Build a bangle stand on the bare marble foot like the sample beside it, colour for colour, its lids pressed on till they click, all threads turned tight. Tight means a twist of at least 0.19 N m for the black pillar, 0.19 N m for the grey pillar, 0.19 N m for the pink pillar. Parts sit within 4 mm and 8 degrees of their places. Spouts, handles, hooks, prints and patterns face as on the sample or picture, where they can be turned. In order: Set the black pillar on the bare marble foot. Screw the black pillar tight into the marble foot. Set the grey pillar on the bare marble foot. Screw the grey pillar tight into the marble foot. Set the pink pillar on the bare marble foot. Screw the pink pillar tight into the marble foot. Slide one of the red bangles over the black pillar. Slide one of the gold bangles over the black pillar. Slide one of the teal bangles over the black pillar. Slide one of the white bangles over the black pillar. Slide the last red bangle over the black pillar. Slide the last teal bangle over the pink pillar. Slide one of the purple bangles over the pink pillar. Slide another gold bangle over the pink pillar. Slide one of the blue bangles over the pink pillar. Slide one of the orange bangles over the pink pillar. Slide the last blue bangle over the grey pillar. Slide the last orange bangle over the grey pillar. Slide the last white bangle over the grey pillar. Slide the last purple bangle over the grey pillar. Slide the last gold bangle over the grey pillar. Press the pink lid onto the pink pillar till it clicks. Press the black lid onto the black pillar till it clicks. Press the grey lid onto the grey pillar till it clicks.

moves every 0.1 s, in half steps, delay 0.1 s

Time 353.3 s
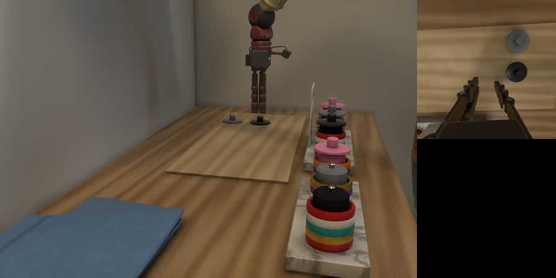C516 R542575601501600498528502596040e597437547

R515520588
R512514563
R507508537
R503502519
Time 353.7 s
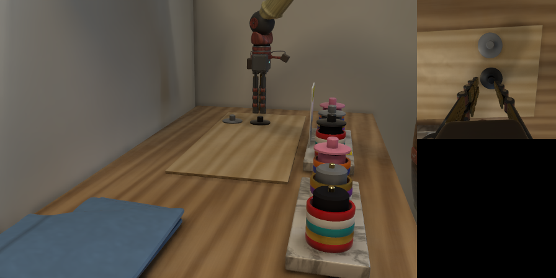C516 R544579617500600498528501596040e598444555

hold
hold
R501498496
hold
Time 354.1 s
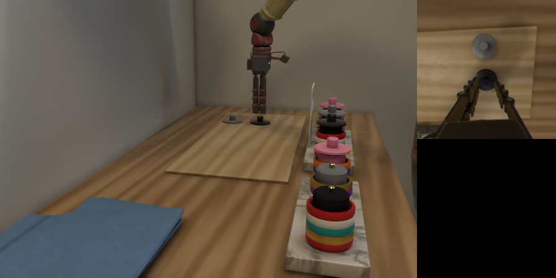C516 R545580620500600499528501596040e598445556

hold
hold
R502496494
hold
hold
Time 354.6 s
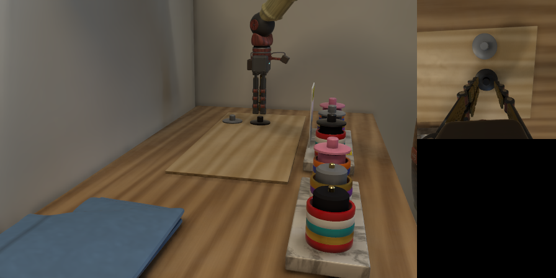C516 R545580619500600499528500596040e598445556

hold
R501504498
R501514498
R501524498
R501528498
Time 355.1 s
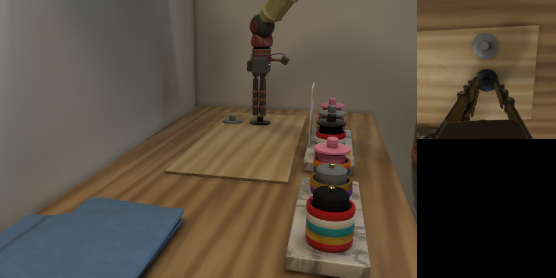C516 R545582619500600499528501596040e598447556

R501522498
R501514498
hold
hold
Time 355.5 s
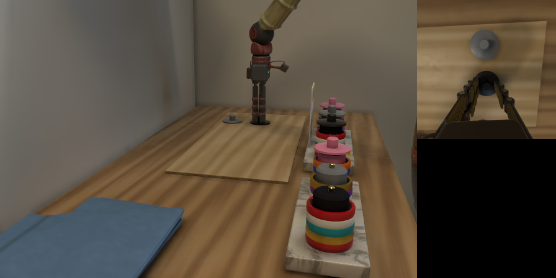C516 R544587620501600499528501596040e597451557

hold
hold
R501496496500500500470
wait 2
R503496499
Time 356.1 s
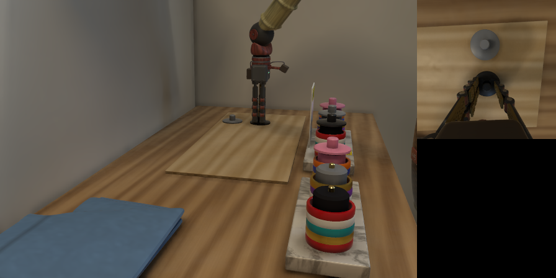C516 R544588619501600499528501596040e597451557

hold
hold
hold
hold
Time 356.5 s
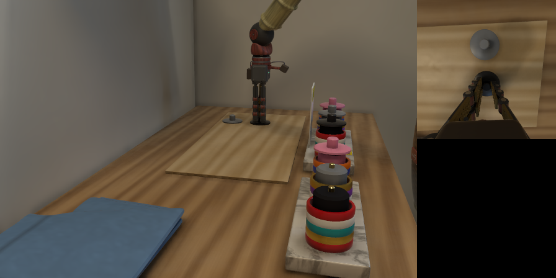C516 R544588619501600499528501596021e597451557

hold
hold
R501492496
R501480496
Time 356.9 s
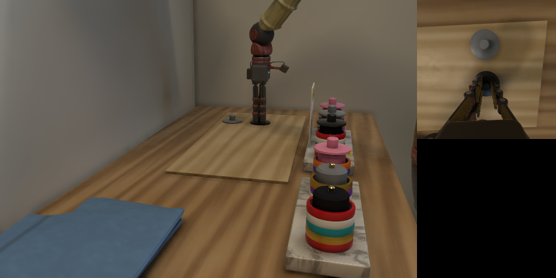C516 R544588619501600499528501596020e597451557

R501466492
R499454470
R496452438
R492456405
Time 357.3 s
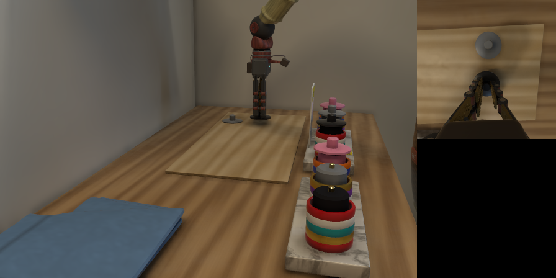C516 R544581615500600500528500596019e598445555

R490464378
R490468367
R490468367
R492470368
